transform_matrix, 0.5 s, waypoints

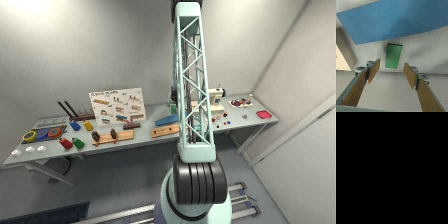R 521 -585 72, 33 -38 -86, 76 65 0, 80. Base. Camera 30 146 850, 44 -56 -70, -79 -61 0
matrix: -0.554 0.764 0.330 0.521 0.660 0.645 -0.385 -0.585 -0.507 0.005 -0.862 0.072; gripper: 0.080
base: 0.000 0.000 0.000

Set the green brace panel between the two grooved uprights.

matrix: -0.554 0.765 0.328 0.535 0.659 0.644 -0.388 -0.601 -0.508 0.001 -0.861 0.027
